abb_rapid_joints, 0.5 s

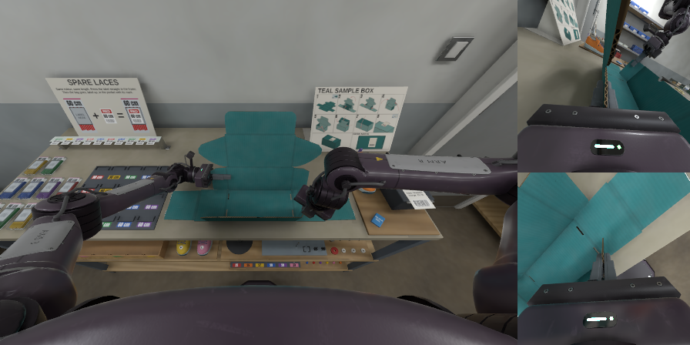R joints 89 50 -105 128 -74 -27 21, 401 -166 944, 28 0 -96, -56 -81 -17, 2. L joints 56 38 -97 52 12 76 -97, 555 125 924, -2 -100 -5, -94 0 34, 2. Torso joints 791. Base. Head 0 52. Camera 131 0 1495, 61 0 -79, 0 -100 0
T_ROB_R: MoveAbsJ [88.7,50.2,-105.0,127.9,-73.6,-26.7,21.2], vmax, fine, tool0;
T_ROB_R: g_MoveTo 2.0;
T_ROB_L: MoveAbsJ [55.9,38.3,-97.5,51.7,12.2,75.7,-97.0], vmax, fine, tool0;
T_ROB_L: g_MoveTo 2.4;
Set_torso [791.4];
Set_base [0.0,0.0,0.0];
Set_head [-0.1,52.0];

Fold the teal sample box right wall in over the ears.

T_ROB_R: MoveAbsJ [94.1,39.6,-108.5,121.8,-72.7,-18.5,-28.0], vmax, fine, tool0;
T_ROB_R: g_MoveTo 0.0;
T_ROB_L: MoveAbsJ [56.2,38.8,-97.6,52.4,12.2,75.4,-96.9], vmax, fine, tool0;
T_ROB_L: g_MoveTo 0.0;
Set_torso [788.7];
Set_base [-0.1,-0.1,0.0];
